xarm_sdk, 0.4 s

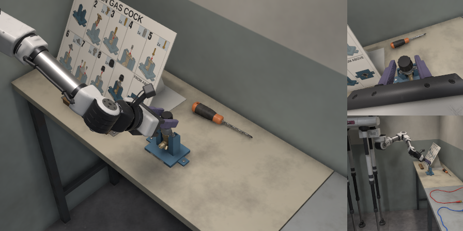R 757 -97 132, 82 -8 -56, -10 -100 0, 46. Base. Camera 106 -751 1025, 52 50 -69, 69 -72 -1
arm.set_servo_cartesian([757.2, -97.0, 131.6, 180.0, -55.8, -5.4])
arm.set_gripper_position(358)
base.move(0.0, 0.0, 0.0)

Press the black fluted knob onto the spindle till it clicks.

arm.set_servo_cartesian([738.1, -95.2, 151.7, 180.0, -55.8, -5.4])
